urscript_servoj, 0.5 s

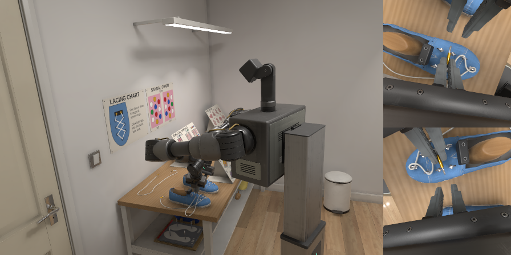R joints 83 16 -110 95 -50 -10 56, 517 -39 98, 10 31 -94, 93 30 20, 17. L joints 81 15 -113 106 -48 -33 -76, 495 26 91, 33 -29 -90, -89 -42 -19, 5. Torso joints 846. Base. Camera -529 1066 852, 68 -69 -25, -72 -69 -7
servoj([1.4469, 0.2860, -1.9142, 1.6524, -0.8640, -0.1741, 0.9702]) # right
rq_move(215) # right
servoj([1.4118, 0.2602, -1.9644, 1.8440, -0.8308, -0.5785, -1.3292]) # left
rq_move(244) # left
set_torso([0.846])
set_base([0.000, 0.000, 0.0000])

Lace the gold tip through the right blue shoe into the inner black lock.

servoj([1.3392, 0.4716, -1.9114, 1.5713, -0.5205, 0.0331, 0.5662]) # right
rq_move(171) # right
servoj([1.5112, -0.1085, -2.0544, 1.5967, -1.2965, -0.3500, -0.7661]) # left
rq_move(255) # left
set_torso([0.847])
set_base([0.000, 0.000, -0.0001])
